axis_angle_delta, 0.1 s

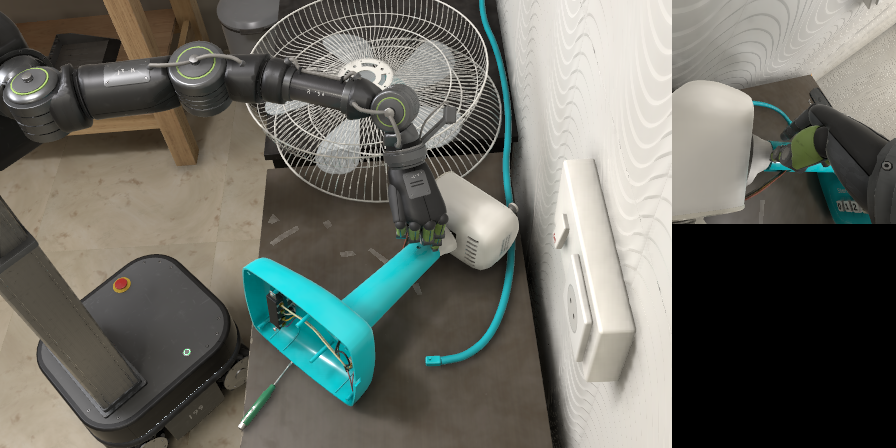R 389 -663 106, -5 1 -100, -47 -88 1, 10, tips 18 33 114, 18 71 113, 7 49 68, -12 46 60, -26 45 55. Camera -128 -1172 1102, 34 51 -79, 72 -69 -13

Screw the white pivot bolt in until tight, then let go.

position: 0.1 0.0 0.0; rotation: 0.37 -0.40 0.84 0.2; gripper: 2.6; thumb: -0.2 -1.2 -0.1; index: -0.1 0.5 0.1; middle: 0.0 0.1 0.3; ring: 0.0 0.0 0.4; little: 0.0 -0.1 0.3
